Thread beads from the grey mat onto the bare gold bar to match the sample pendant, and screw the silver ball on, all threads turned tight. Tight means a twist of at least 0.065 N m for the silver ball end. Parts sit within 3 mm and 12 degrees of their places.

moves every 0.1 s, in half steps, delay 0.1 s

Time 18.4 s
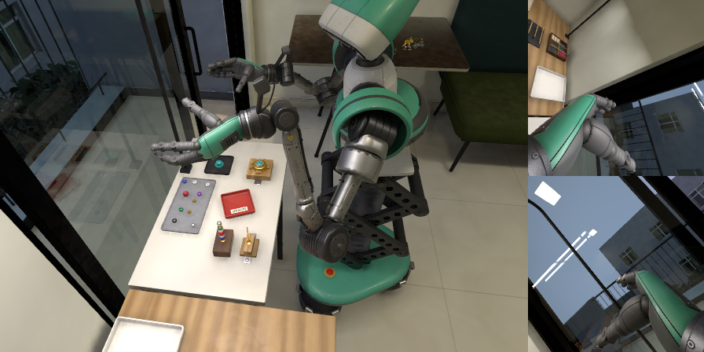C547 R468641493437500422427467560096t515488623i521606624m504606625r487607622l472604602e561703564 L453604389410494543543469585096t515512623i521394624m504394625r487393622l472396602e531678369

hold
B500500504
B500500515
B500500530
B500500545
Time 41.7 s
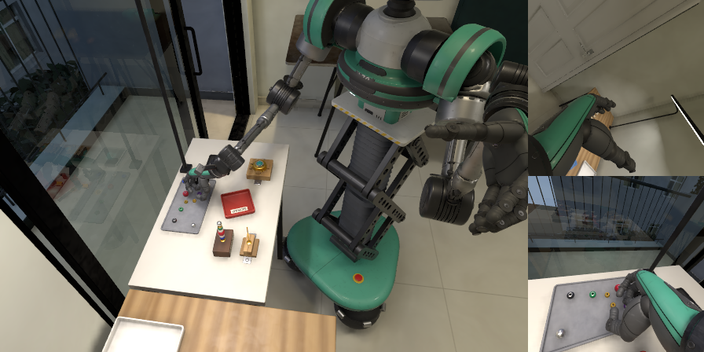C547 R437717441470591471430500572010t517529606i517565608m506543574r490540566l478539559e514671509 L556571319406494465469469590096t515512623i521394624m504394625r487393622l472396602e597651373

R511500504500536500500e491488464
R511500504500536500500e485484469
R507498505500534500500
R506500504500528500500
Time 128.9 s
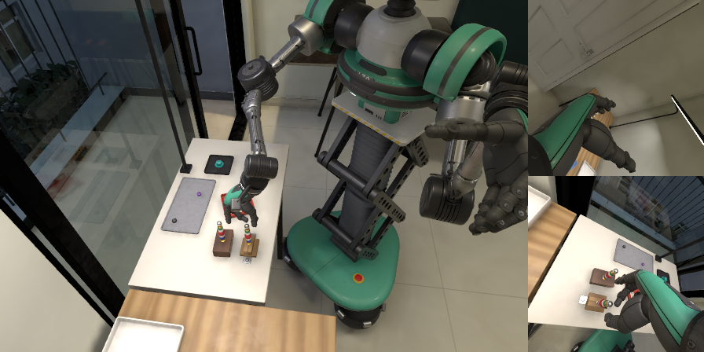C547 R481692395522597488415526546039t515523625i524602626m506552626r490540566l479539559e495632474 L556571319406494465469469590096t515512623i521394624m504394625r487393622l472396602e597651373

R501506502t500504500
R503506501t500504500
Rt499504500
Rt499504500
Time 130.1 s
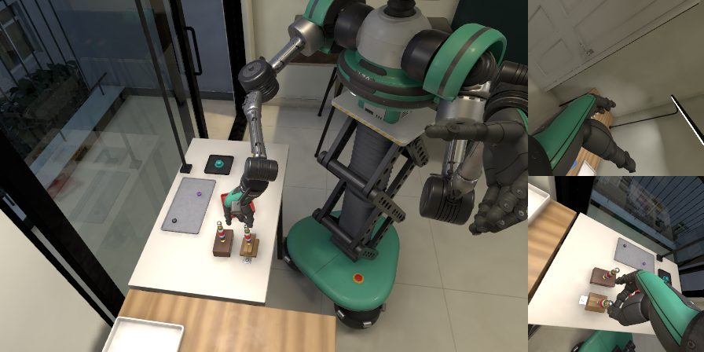C547 R481694395522597488415526546024t515537625i524602626m506550626r490540566l479539559e495633474 L556571319406494465469469590096t515512623i521394624m504394625r487393622l472396602e597651373

Rt500503498m500497498r500500498l500500498
Rr500500497
Rt500503499i500501500m500497499l500500497
R498500501t500505498m500497499r500500497
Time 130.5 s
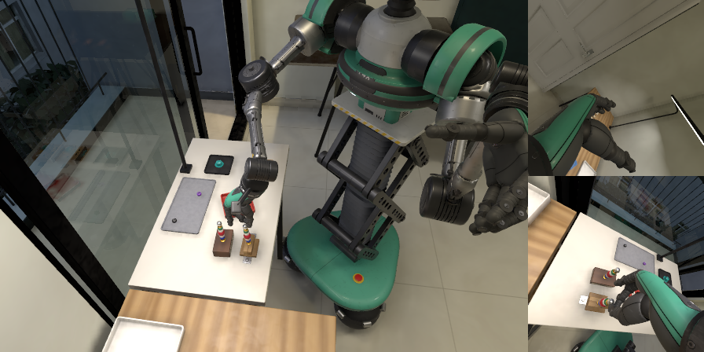C547 R481694395522597488415526546019t515539623i523597627m506549624r491540564l479539557e495633473 L556571319406494465469469590096t515512623i521394624m504394625r487393622l472396602e597651373

R498502501t500500501i500503499m500502501r499500503l500500503
R500504500t500496501i500501499
Rr500500503l500500503
Rt500497500
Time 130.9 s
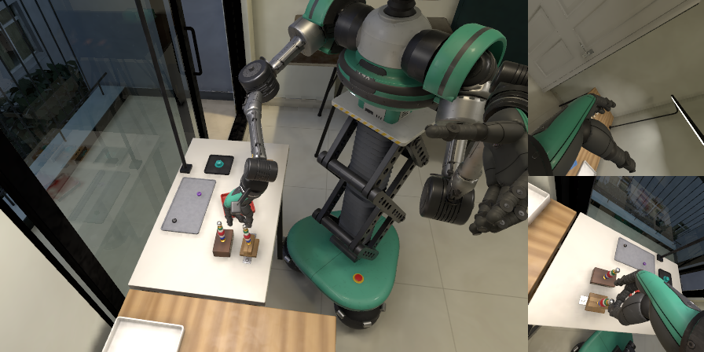C547 R481695395522597488415526546021t515537624i523596627m506550625r490540566l479539560e495633473 L556571319406494465469469590096t515512623i521394624m504394625r487393622l472396602e597651373

hold
Ri501504498
R500498500t500502499i501507498m500499499
R500496500t501507498i500505499m500497498r500501498l500500498e496492500
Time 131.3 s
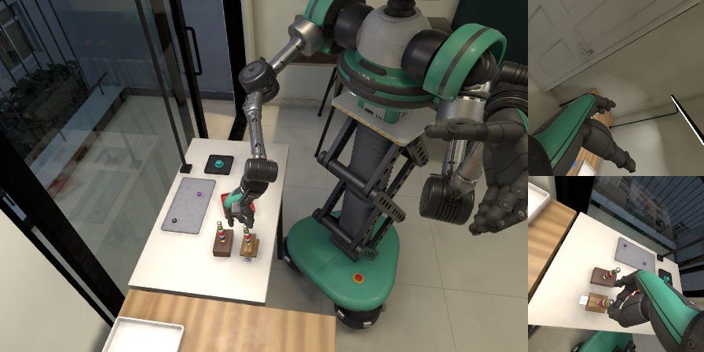C547 R481695395522597488415526546022t515535624i523595627m506550625r490540566l479539560e495633473 L556571319406494465469469590096t515512623i521394624m504394625r487393622l472396602e597651373

R500492500t501509497i500503499m500496497r500500497l501500497
R501488502m500497499r500500497
R501486502m500497499r500500497l501501497
R502486499r500500497
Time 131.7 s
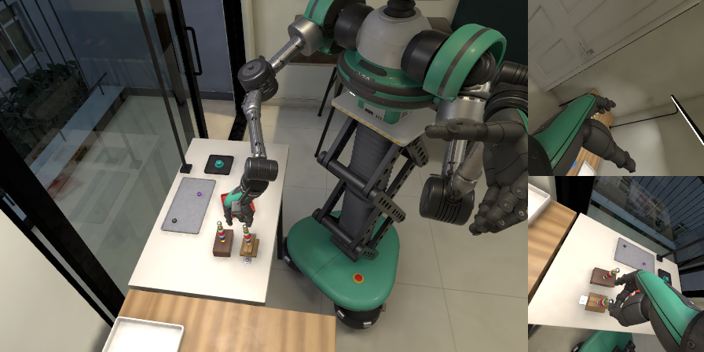C547 R481693395522597488415525546017t516541623i523598626m506548624r490540563l479539557e494632473 L556571319406494465469469590096t515512623i521394624m504394625r487393622l472396602e597651373

R504490498t499488502i500499499m500516501r500500504l500500503
Ri500493499m500517501
Ri500491499
Ri500490500
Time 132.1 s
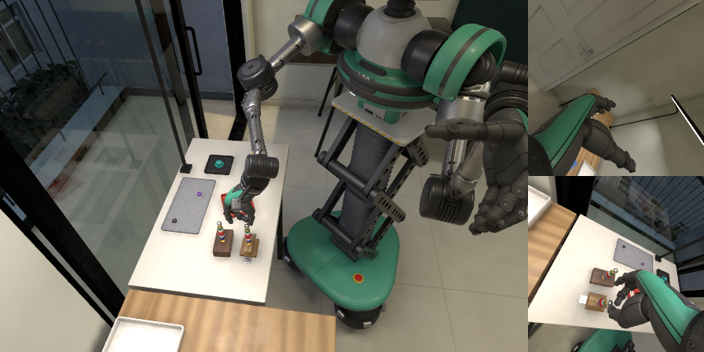C547 R482692395522597488415526546031t515532624i523594626m506562625r491540566l479539559e494631473 L556571319406494465469469590096t515512623i521394624m504394625r487393622l472396602e597651373

Ri500488500
Ri500488500
Ri500489500
Ri500488500
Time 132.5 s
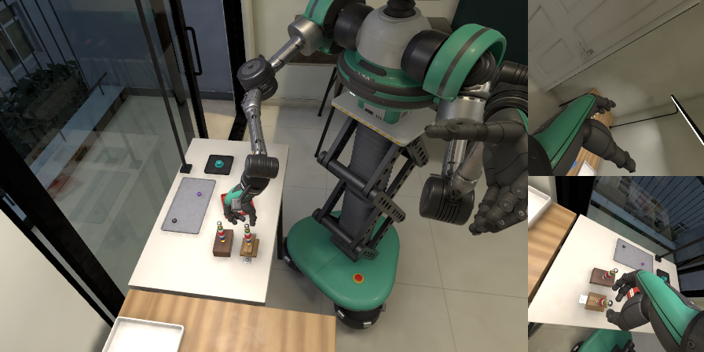C547 R482692395522597488415526546028t515529624i523581625m506565625r490540566l479539559e494631473 L556571319406494465469469590096t515512623i521394624m504394625r487393622l472396602e597651373

Ri500488500
Rt500502500i500500499m500498500
Rt501507498i500501499m500496499r500500498l500500498
Rt500499500i500499500m499500500r499500500l500499500
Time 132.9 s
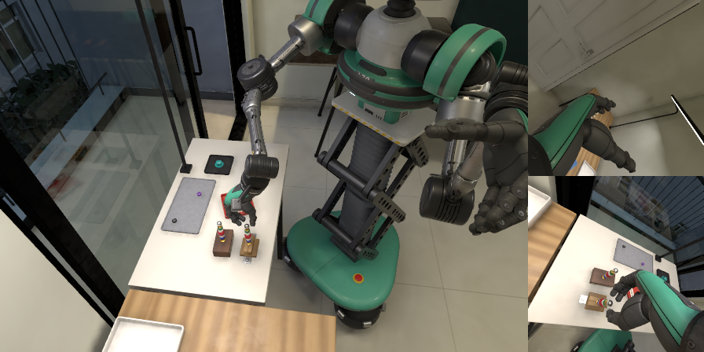C547 R482692395522597488415526546022t515530624i523570625m506564625r490540566l479539559e494631473 L556571319406494465469469590096t515512623i521394624m504394625r487393622l472396602e597651373

Rt500502499i500495500m500500499r500500499l500499500
Rt500504499i500493500m500498499r500501498l500500498
Rt501507498i500495499r500500497l501500497
Rt500496501i500498500m500502501r500500501l500500501
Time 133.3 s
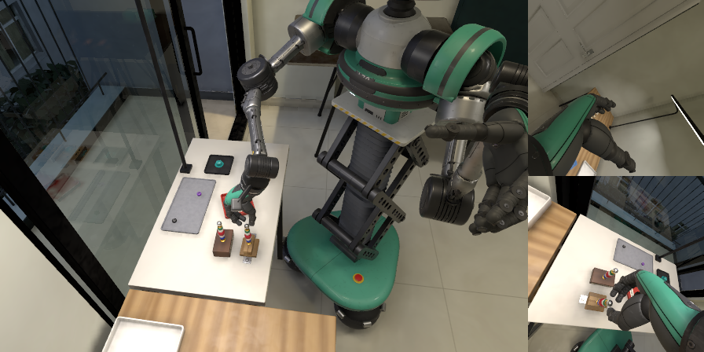C547 R482692395522597488415526546014t515535623i523565625m506562624r490541564l479539558e494631473 L556571319406494465469469590096t515512623i521394624m504394625r487393622l472396602e597651373

Rl500500502
hold
hold
Rl500500501
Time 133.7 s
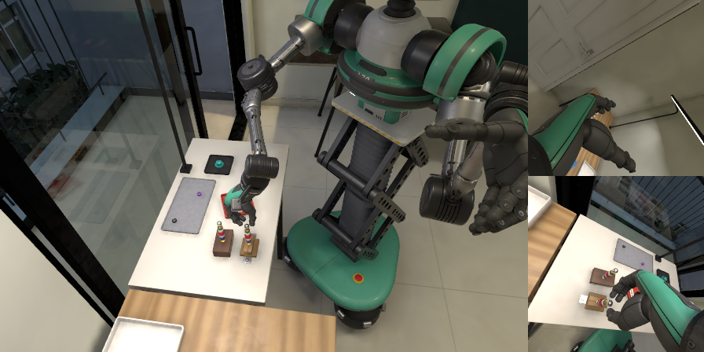C547 R482692395522597488415526546020t515529624i523564625m506565625r490540566l478539560e494631473 L556571319406494465469469590096t515512623i521394624m504394625r487393622l472396602e597651373

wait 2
R500498500500494500500t500505500i500497500m500495500
R500498500501488502500
R500498500503484505500i500496500m500495500
R500498500503480507500t500504500i500496500m500495500
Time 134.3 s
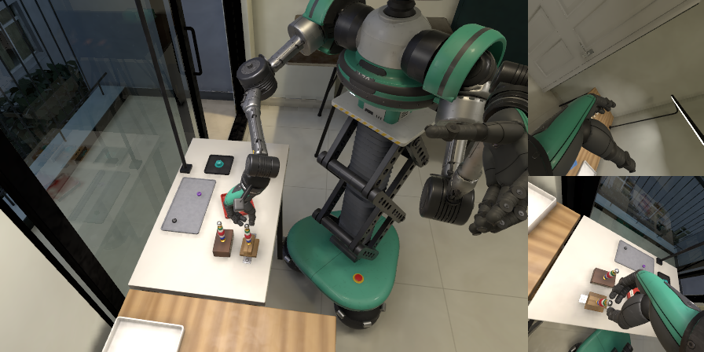C547 R482691395522597490412524540012t515534624i523561625m506560625r490540566l478539560e494631474 L556571319406494465469469590096t515512623i521394624m504394625r487393622l472396602e597651373

R502500499502476508500t500504500i500496500m500495500
R502500499501476506500t500504500i500496500m500495500
R502500499501478506500t500504500i500496500m500495500
R502500499502478508500t500504500i500496500m500495500
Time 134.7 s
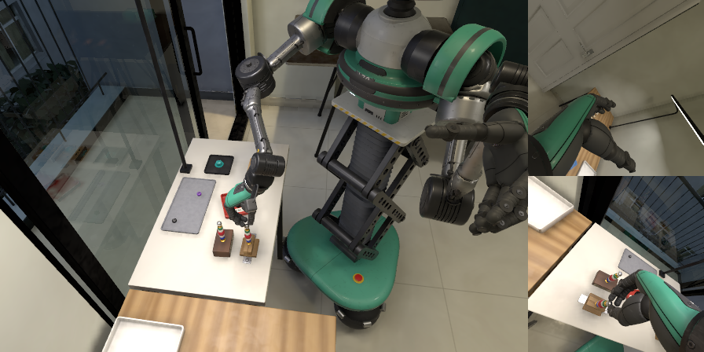C547 R482691395518598495405519526003t515538624i523557625m506555625r490540566l478539560e493630475 L556571319406494465469469590096t515512623i521394624m504394625r487393622l472396602e597651373

R502498499502476508500t500504500i500496500
R500498500501478506500t499504500i500496500
R501500502501482506500t500503499i500499500m500498499
R501500502500486504500t500507498i499498499m500496498r500500498l501501498
